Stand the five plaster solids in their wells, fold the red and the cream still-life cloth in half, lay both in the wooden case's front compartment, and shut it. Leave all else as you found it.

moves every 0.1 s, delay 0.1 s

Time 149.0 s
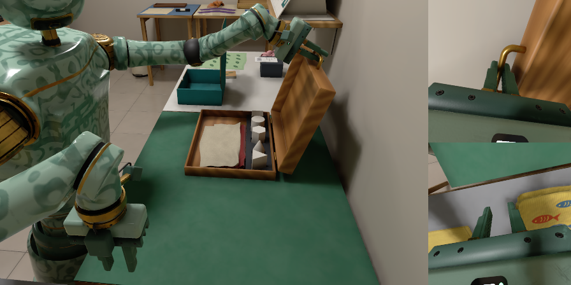C534 R456616325500600500600500493030e397568284 L576568454590543491458590505010e481579504

L493497501499500501497
L485496502500500503500
L474494503500499506500
L465493504500500508500
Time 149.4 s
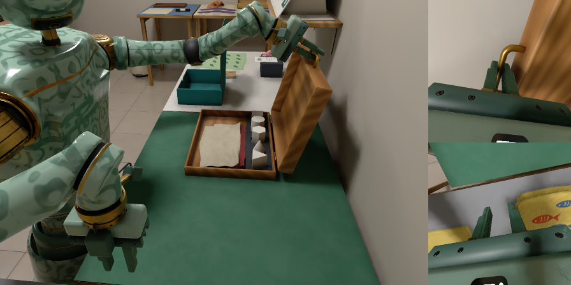C534 R456616324500600500600500493030e397568284 L572567454589545491455589506010e481578505

L456493505500500511500
L447495506500500513500e495487518
L439499507501500514500e492484522
L434503508501500516500e490482524
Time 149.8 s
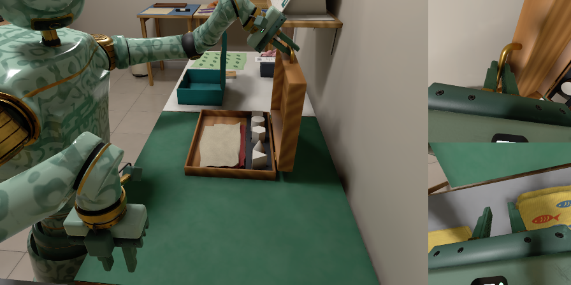C534 R456616325500600500600500493030e397568284 L552565457581558492442581507010e479575511

L433510508501500517500e487479526
L432515508501500517500
L432521508501500518500
L434527508501500518500
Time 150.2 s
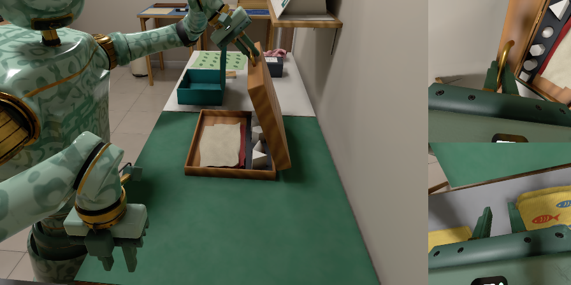C534 R456616325500600500600500493030e397568284 L524570460566575494426566508009e473567522

L437533507502500518500
L440538507502500518500
L445546507502500518500
L449550506502500518500e492513513
